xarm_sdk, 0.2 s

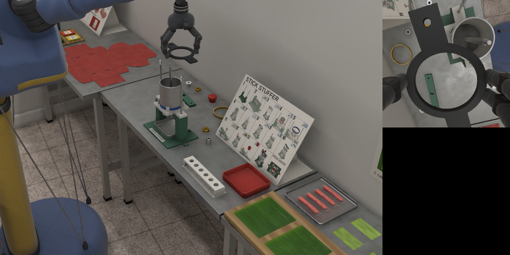R 648 -163 362, 0 0 -100, -98 22 0, 105, tips 0 -65 177, 15 63 178, -15 62 178. Base. Camera -200 -2009 1330, 36 75 -56, 90 -43 1
arm.set_servo_cartesian([647.9, -163.4, 361.6, -180.0, 0.2, -102.6])
arm.set_gripper_position(588)
arm.move_thumb(0.0, -65.3, 176.7)
arm.move_index(15.2, 62.7, 178.4)
arm.move_middle(-15.2, 62.2, 178.4)
base.move(0.0, 0.0, 0.0)

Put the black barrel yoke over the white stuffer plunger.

arm.set_servo_cartesian([618.8, -183.6, 373.2, -180.4, 0.0, -102.6])
arm.set_gripper_position(505)
arm.move_thumb(0.0, -50.0, 176.8)
arm.move_index(15.2, 51.0, 178.5)
arm.move_middle(-15.2, 50.9, 178.4)
